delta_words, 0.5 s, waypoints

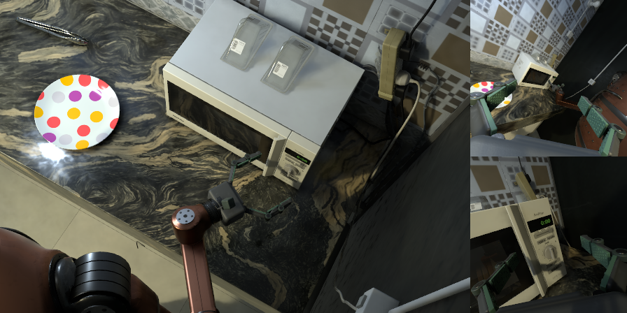R 203 1431 527, 85 3 52, 52 0 -86, 138. L -597 1213 471, 95 7 30, 31 -32 -90, 138. Camera 1601, 6 92 38, 100 -7 0

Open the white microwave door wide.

R right 36 up 2 away 9 tipaway 0 L right 0
